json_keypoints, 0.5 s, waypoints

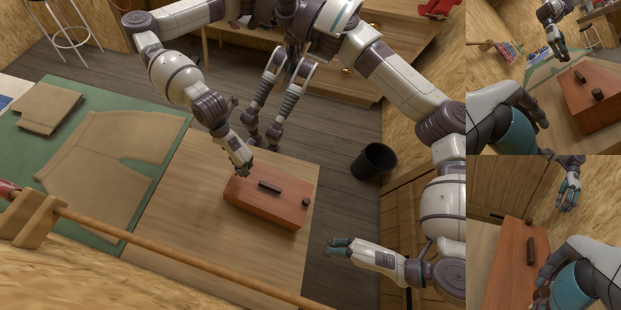R 668 175 971, 0 0 -100, 23 97 0, 17, tips 21 38 153, 33 75 154, 8 76 154. L 728 590 978, 7 -25 -97, -31 92 -26, 35, tips 21 -30 154, 30 -85 155, 6 -86 155. Camera 974 356 1690, -40 -27 -88, -59 81 2
{"right": {"points": [668.6, 175.3, 1090.8, 663.7, 157.0, 970.8, 672.4, 193.4, 970.7], "thumb": [21.3, 38.1, 153.4], "index": [33.4, 75.4, 154.4], "middle": [8.4, 76.3, 154.2]}, "left": {"points": [719.4, 619.6, 1094.3, 719.1, 614.8, 971.3, 736.0, 564.5, 985.5], "thumb": [21.1, -30.2, 153.7], "index": [30.1, -85.2, 154.9], "middle": [5.7, -85.9, 155.0]}}

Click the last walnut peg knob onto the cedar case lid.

{"right": {"points": [673.4, 171.8, 1085.2, 670.4, 160.6, 965.2, 675.8, 182.6, 965.1], "thumb": [21.7, 45.5, 151.7], "index": [33.0, 72.3, 153.3], "middle": [8.7, 72.6, 153.0]}, "left": {"points": [719.6, 619.7, 1094.2, 719.3, 614.9, 971.2, 736.1, 564.6, 985.4], "thumb": [21.0, -30.3, 153.7], "index": [29.9, -85.6, 155.0], "middle": [5.8, -86.1, 154.6]}}
